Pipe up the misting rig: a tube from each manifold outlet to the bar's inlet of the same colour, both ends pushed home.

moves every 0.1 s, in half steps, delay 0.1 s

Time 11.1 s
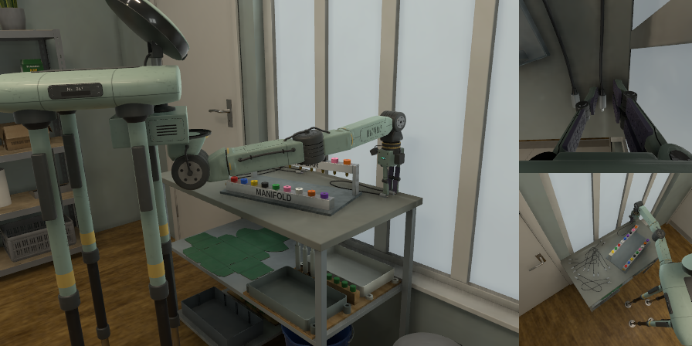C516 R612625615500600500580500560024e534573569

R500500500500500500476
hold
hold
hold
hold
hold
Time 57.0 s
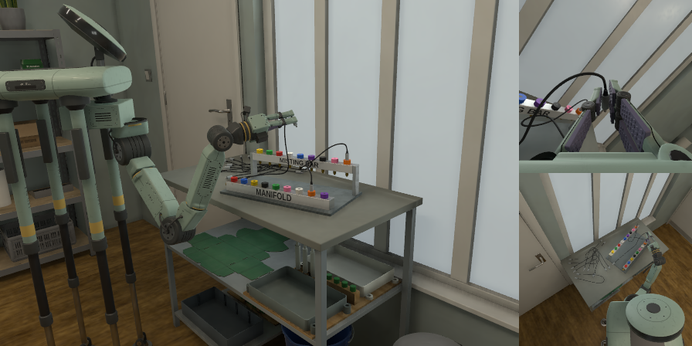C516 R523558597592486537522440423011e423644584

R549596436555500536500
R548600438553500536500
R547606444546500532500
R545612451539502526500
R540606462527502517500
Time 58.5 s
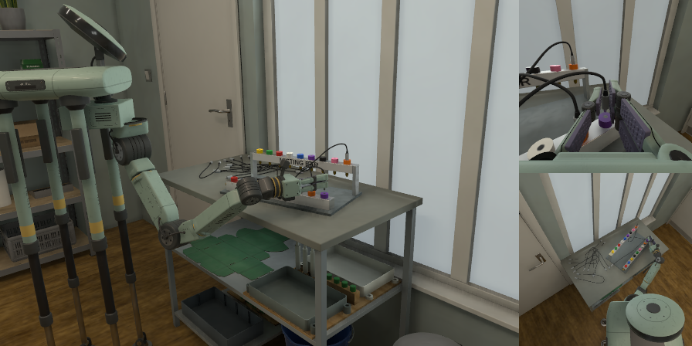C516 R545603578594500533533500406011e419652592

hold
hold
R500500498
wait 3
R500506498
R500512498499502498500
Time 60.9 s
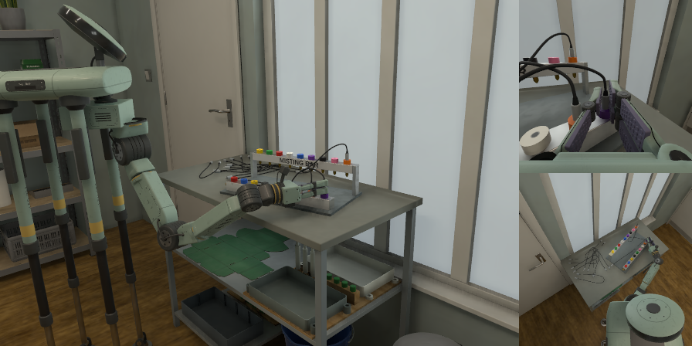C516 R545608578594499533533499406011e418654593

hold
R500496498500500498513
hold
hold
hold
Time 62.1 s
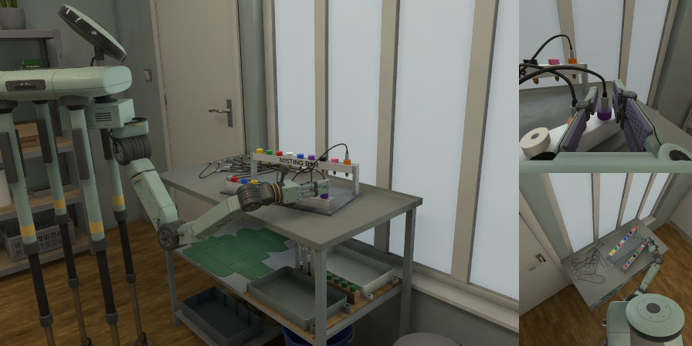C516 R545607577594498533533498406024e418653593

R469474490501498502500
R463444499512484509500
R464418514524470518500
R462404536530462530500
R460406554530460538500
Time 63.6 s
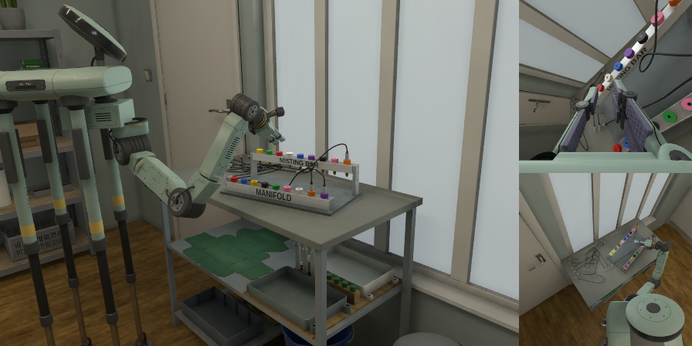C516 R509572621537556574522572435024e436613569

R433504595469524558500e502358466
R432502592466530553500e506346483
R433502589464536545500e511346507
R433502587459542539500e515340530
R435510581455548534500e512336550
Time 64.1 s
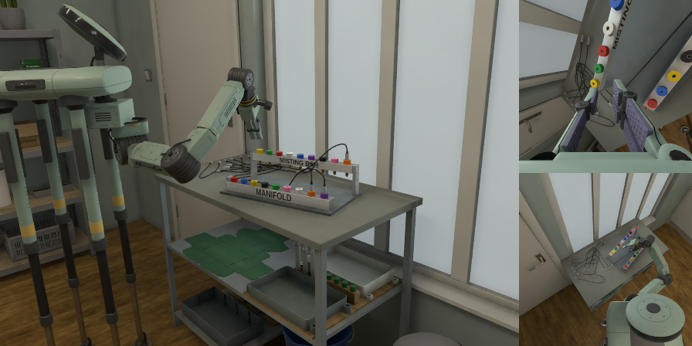C516 R492573646516587547471550418024e436576563

R438520575452552527500
R448546561453554517500e529400581
R460572546456550510500e534442578
R475600527466540504500e530478555
R489614512482524500500
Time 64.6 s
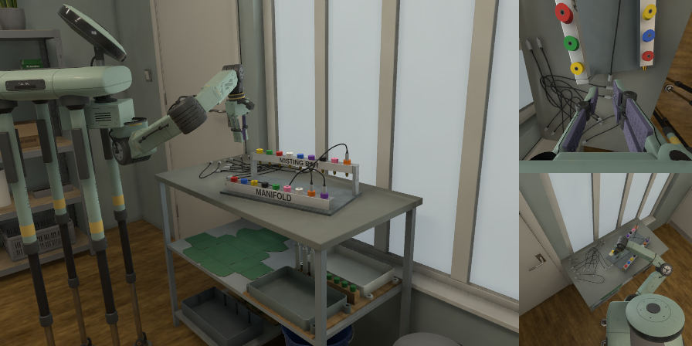C516 R477583664507600501428505431024e443544581

R495612503492510498500
R498598500
R500568500
R500542500502500500500
R500520500
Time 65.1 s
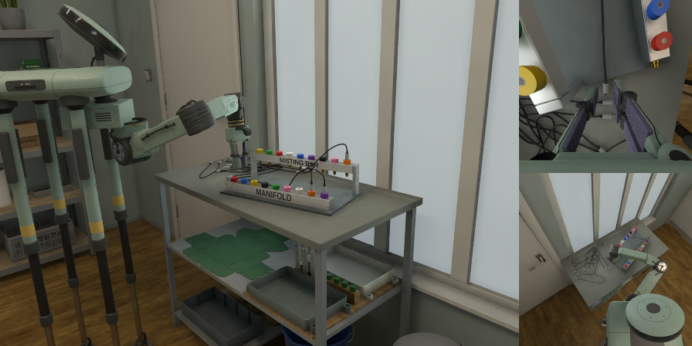C516 R475609665507599491421500439024e447549583

R500508500
R500502500
hold
hold
R492506508481500485500
R486512517464498472500e529464575
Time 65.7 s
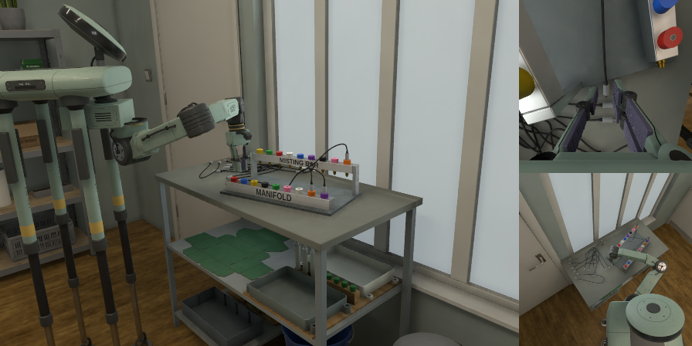C516 R475612665507599490420500440024e448549586

R491518512471498476500e533502558
R500526498e520528517
R507534489
R509536490
R506530493
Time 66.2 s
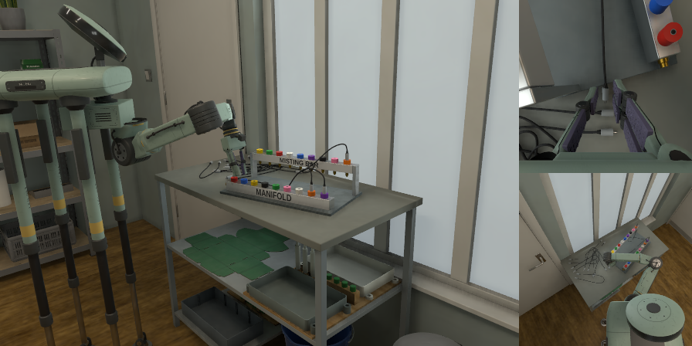C516 R474618666520595474421500439024e453551592

R503520495
R503510497
R502504499500500500476
hold
hold
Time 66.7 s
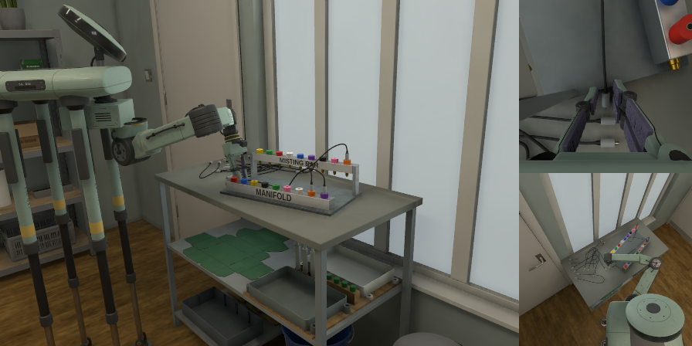C516 R475622665520595474421500439022e454553591

hold
hold
hold
hold
hold
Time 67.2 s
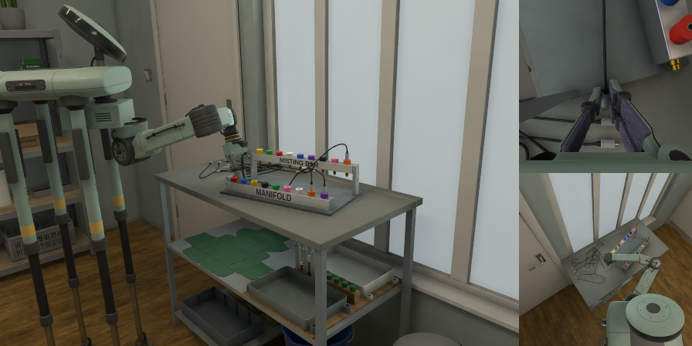C516 R475623665520595474421500439012e454553591

hold
hold
R500474500
R500444500
R498408500
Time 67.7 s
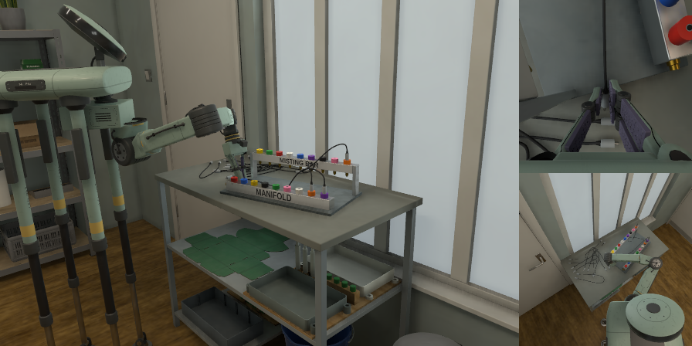C516 R475621665520595474421500439011e453552591

R502384499498498500500
R514372495490484491500e475444508
R528368488480468483500e473440510
R545378478475458475500e467446500
R563386468475450469500
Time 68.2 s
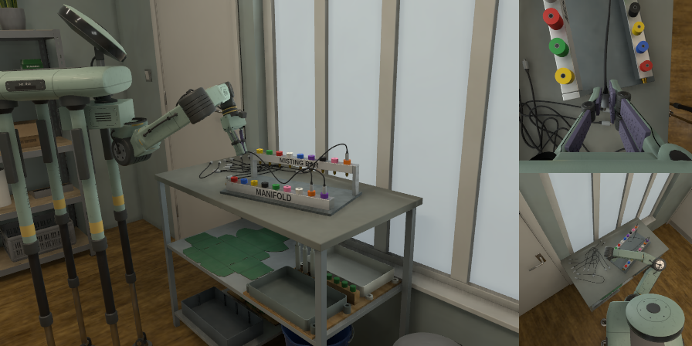C516 R479588663532590470432500427011e445536592

R578414457476446465500
R591438450477440459500e467526426
R596468443482438454500e469572400
R601490440487440452500e453594381
R600500438492440449500
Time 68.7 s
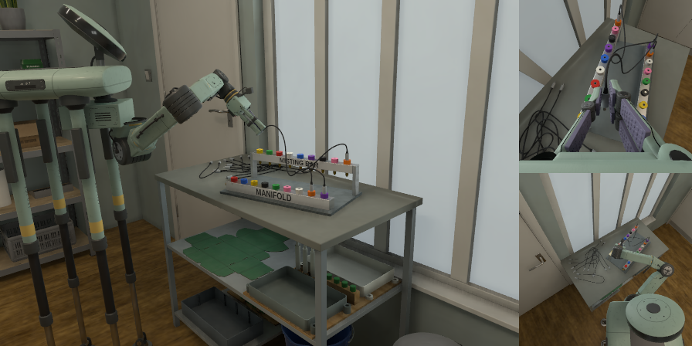C516 R502570651573566483477500403011e435545571

R597502439499440446500
R593504439506442444500
R589510439510444443500
R577530445514448444500e421680452
R563550454519452447500e436678482
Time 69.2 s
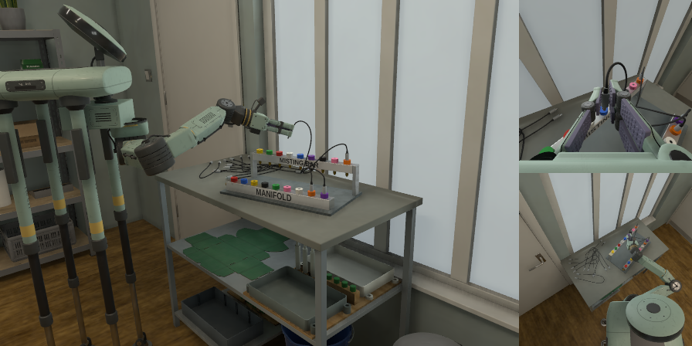C516 R527571634593524527528500404011e414584548

R548566473519462455500e465658510
R537566493516476469500e490620524
R531544510508488483500e514574528
R529518517
R519504513
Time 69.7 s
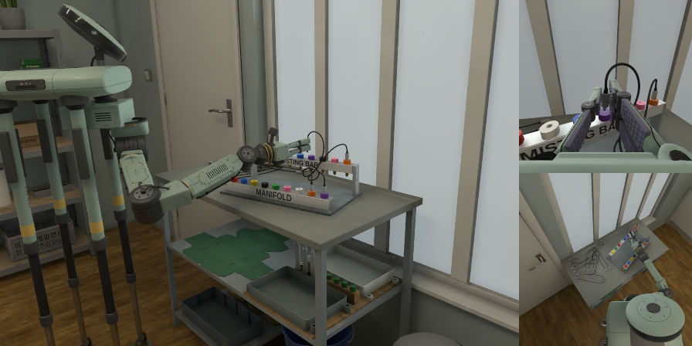C516 R538584631586493550550499414011e412610553

R511502507
hold
hold
hold
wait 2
R501508504495500497500
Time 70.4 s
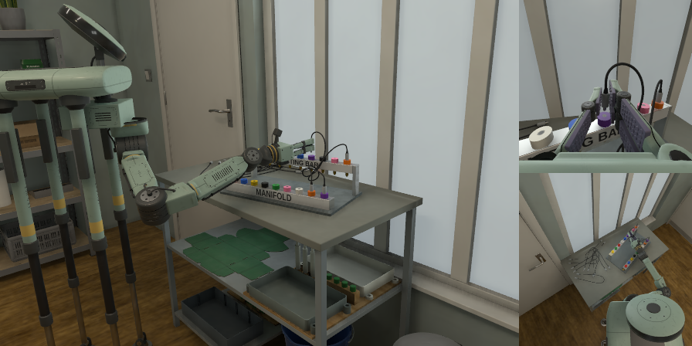C516 R540585632586493550550499413011e414610553

R501514504491500494500
R500516502493500496500e499516506
R500514500
R500514500
R502520500500500502500
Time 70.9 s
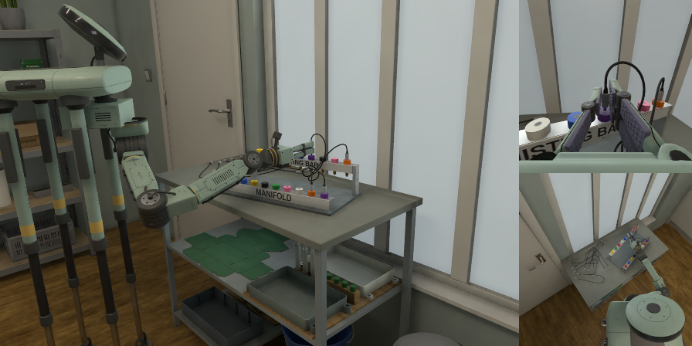C516 R540588632586493550550494414011e413613554

R504526501499500506500
R504532499496500507500
R506538499495500511500
R508540500495502511500
hold
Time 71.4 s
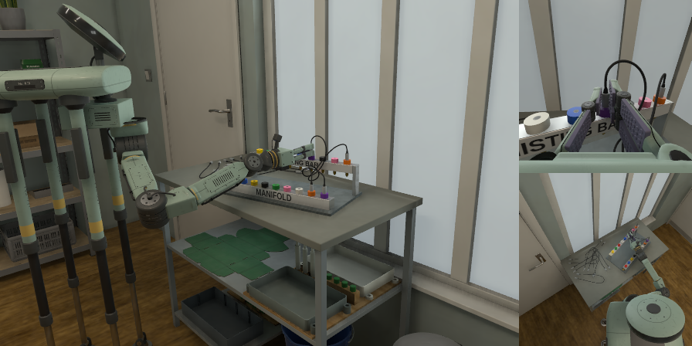C516 R540590632586494551550494414011e413614555

hold
R506528499498500510500
R504516499499500506500
R502506500500500502500
R500498500498500500500
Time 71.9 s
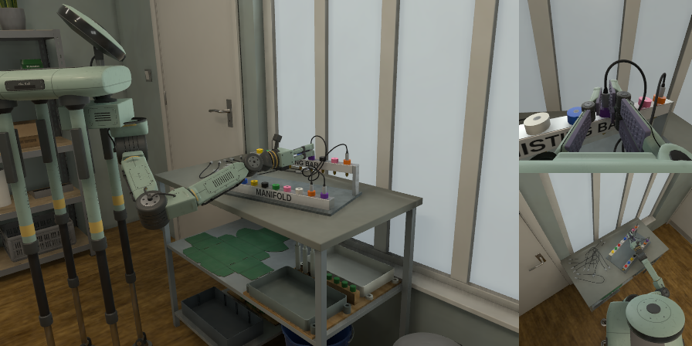C516 R540590632586493551550494414011e413614555

R500496500
R500496500500500498500
hold
hold
R502508500500500502500
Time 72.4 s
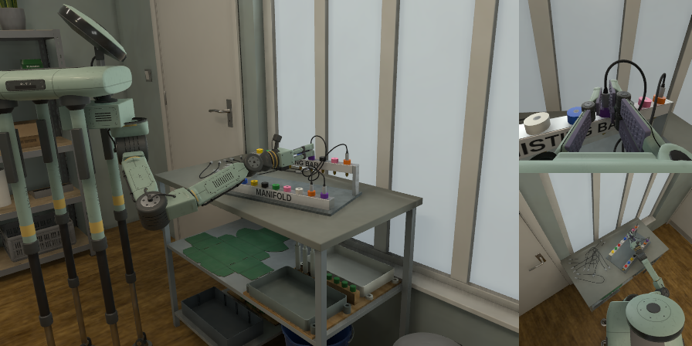C516 R540590632586493551550494414011e413615555

R504520499497500505500
R506530499496502507500
R506536499498502510500
R504522501499502506500
R502506500500500502512
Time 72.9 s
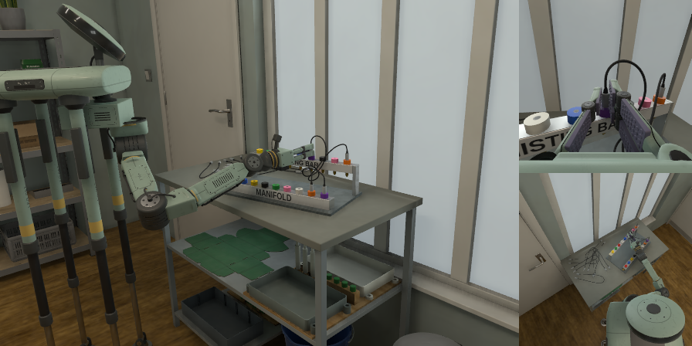C516 R540590632586493550550494414011e413616555

R502502500
hold
hold
R500500500500500500500
R500502500
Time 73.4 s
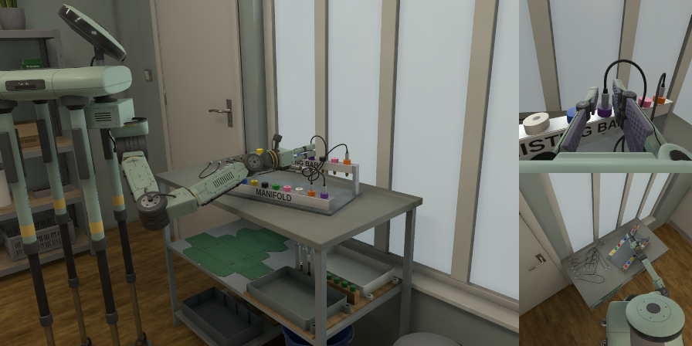C516 R541590632586493550550494414023e413615555

hold
hold
R493498496
R483490492498500501500
R471458491493498504500e484428465
R464422497487496509500e487368453
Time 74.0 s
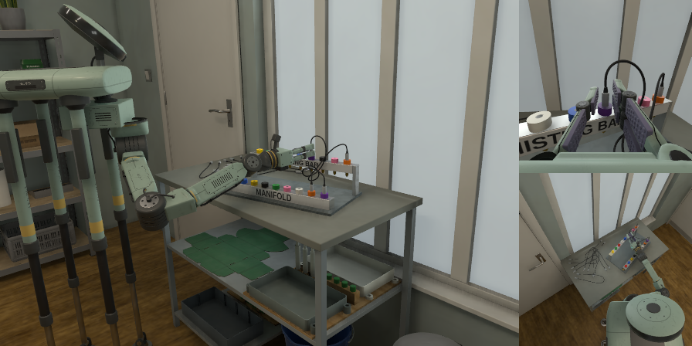C516 R539589632586494550550494414023e412615554

R460400521480494516500e500344465
R460398546472492520500e512338484
R454404569467490519500
R446410577461490515500
R440432586451484508500
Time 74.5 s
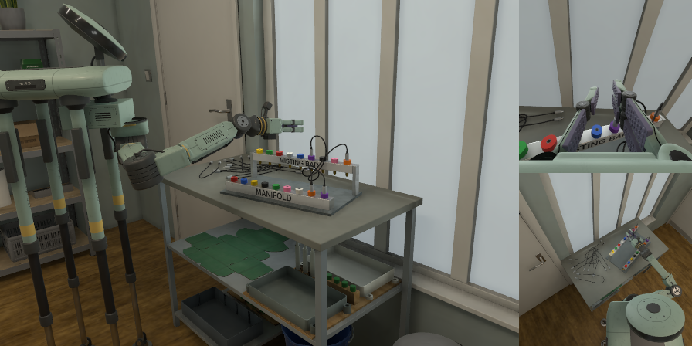C516 R529566639583516554556484419023e412576548

R437456590440476502500e510372544
R437480588437470495500e531434541
R435492589436466492500e553474538
R433500589434462490500e572496542
R434504585436460491500e582504551
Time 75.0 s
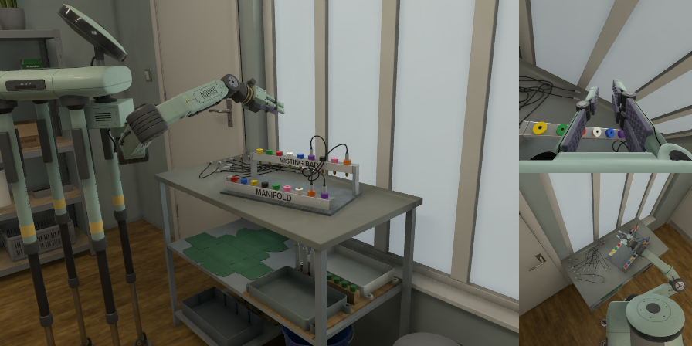C516 R512555662571545554570449451023e417547558

R434504583437456489500e578494560
R435504579439454487500e574490568
R436504577441452488500e576494576
R436506575443450488500e579500587
R436506575443446488500e572494594
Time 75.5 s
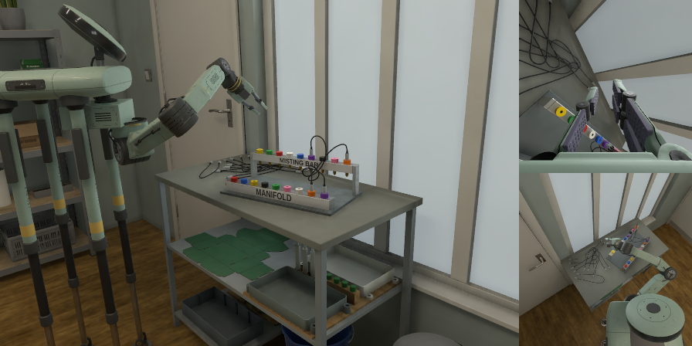C516 R493556686555570546568431524023e442546579

R437504571445444489500e561490597
R435502571447438489500e556494606
R436504569447436489500e546492608
R441504564451436490500e527476599
R442504562453436490500e514468594
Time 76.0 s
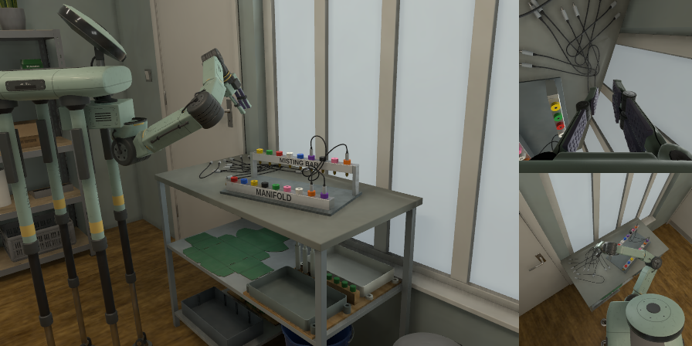C516 R476557705541585533531453582023e455543605

R442508562452432492500
R444516558454432495500
R447526555458430496500
R448538553460428496500
R450550554463428499500
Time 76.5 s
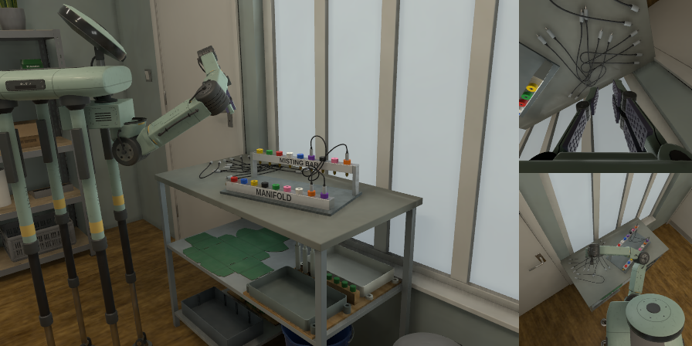C516 R462560719530593519477488597023e457538625

R454560553465428502500
R457572549468428506500
R459582550475430510500e509536564
R462592546480430514500
R467598541484432517500
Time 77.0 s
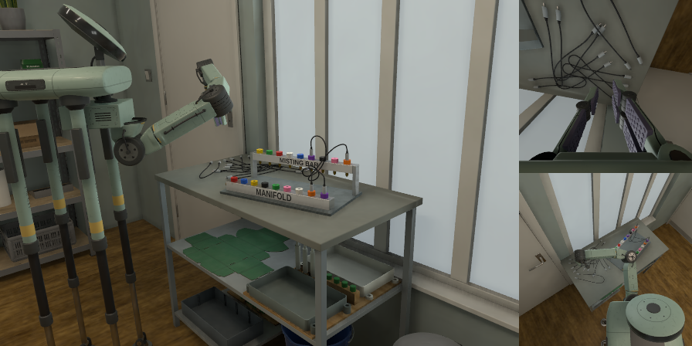C516 R450577733519598506422511562023e459544645

R475606535487432519500
R483606529491436518500
R489598518495450513500
R496582507496468509500
R500556502499482506500
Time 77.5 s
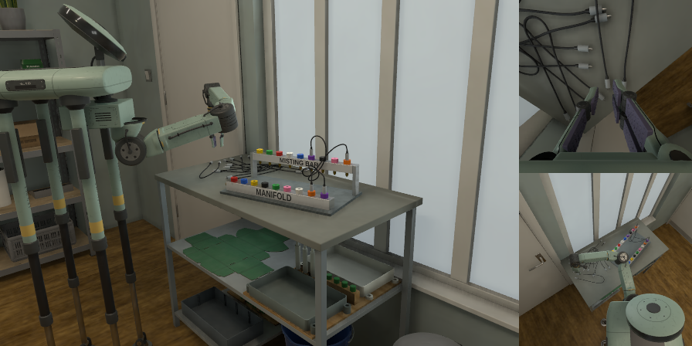C516 R444604742502600500400502509023e463562655

R502530500
R500512500
R500504500
hold
hold
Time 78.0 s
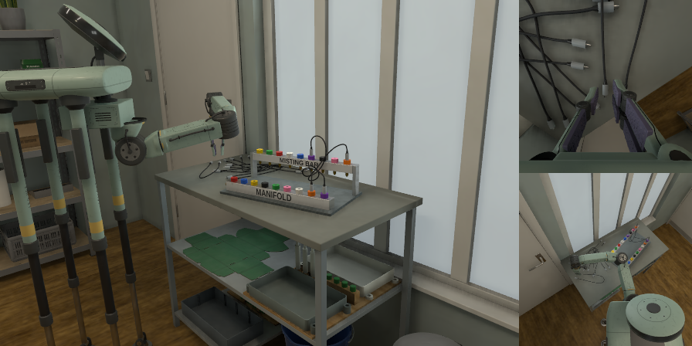C516 R444613742499600500400500500023e464567655

hold
R500520500500502498500
R500542498
R500548498
R500544500
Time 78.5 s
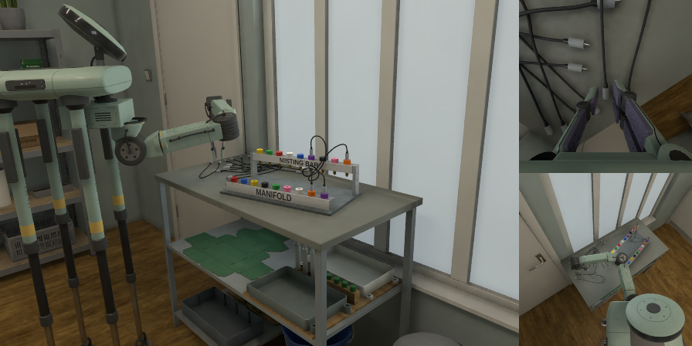C516 R444618742500600500400500501023e464569655

R500532500
R500520500
R500510500
R500504500
hold
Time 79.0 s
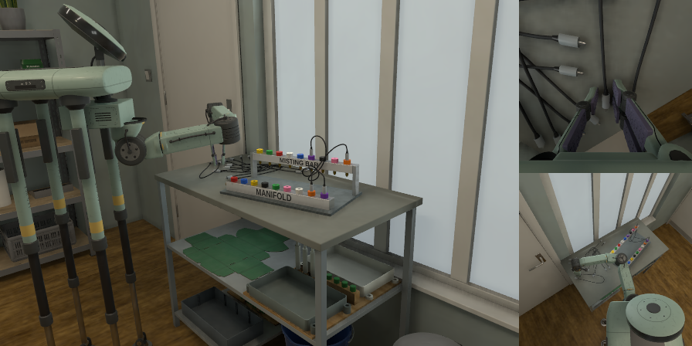C516 R444625742500600500400500501023e465572654

R500500500500500500476
hold
R500500500
hold
hold
hold
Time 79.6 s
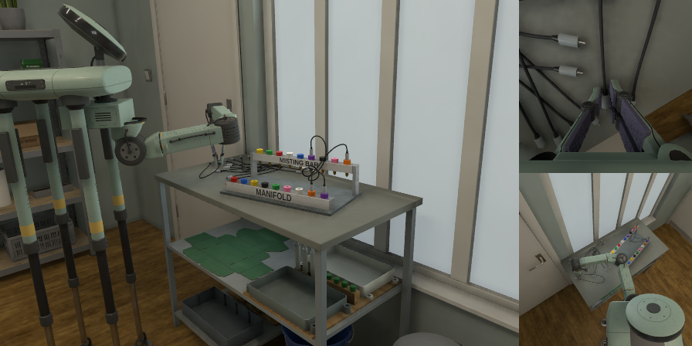C516 R444625742500600500400500501012e465572654

hold
hold
hold
hold
hold
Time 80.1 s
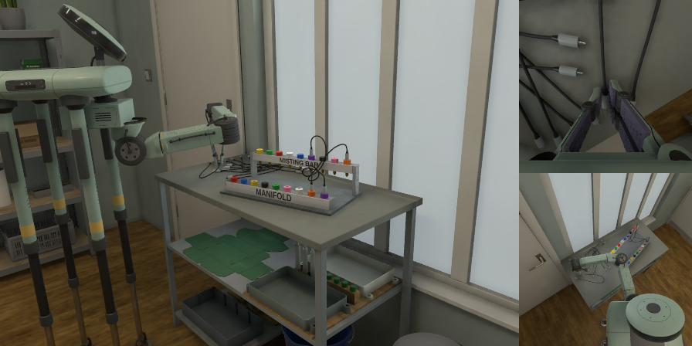C516 R444625742500600500400500501011e465572654

hold
R500464500
R500424498
R499376494
R498344491504502501500
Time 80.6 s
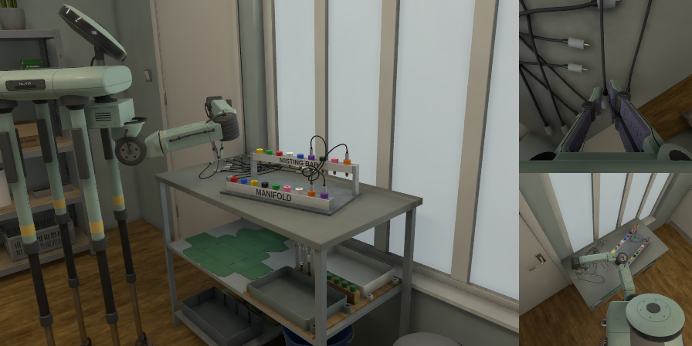C516 R444614741500600500400500501011e464569654

R503322505519514507500
R509322523538528513500
R523322539554540515500
R534328545565546512500
R551334545573552506500
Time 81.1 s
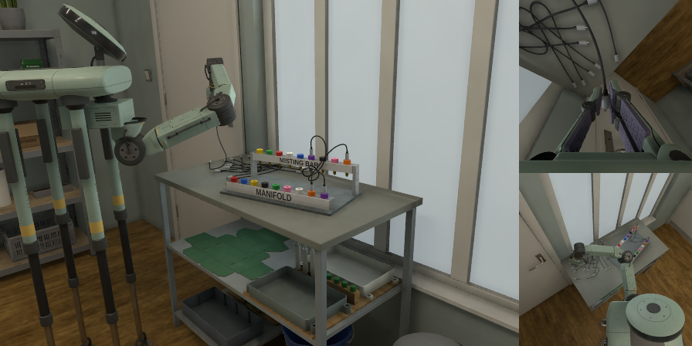C516 R448564747496593536404487525011e461550646

R563340538576558500500
R573350522573570497500e495474435
R577362505569578494500e496482450
R581372481574578493500e501500447
R584384451580572491500e505512429
